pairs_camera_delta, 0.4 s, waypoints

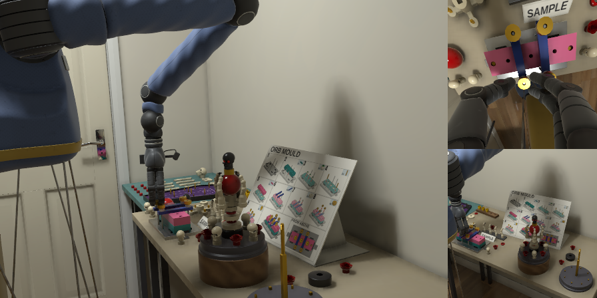R -228 168 1621, 4 99 13, 13 12 -98, 26, tips 0 -25 176, 15 23 178, -15 24 178. Base. Camera 505, -5 -99 -15

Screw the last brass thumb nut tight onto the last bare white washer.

position x=-4 y=+1 z=-2 rotation rx=-1.7 ry=-47.1 rz=-7.2 grip=-1 thumb thumb_x=+0 thumb_y=+0 thumb_z=+0 index index_x=+0 index_y=+0 index_z=+0 middle middle_x=+0 middle_y=+0 middle_z=+0 | base forward=+0 left=+0 turn_left=+0.0
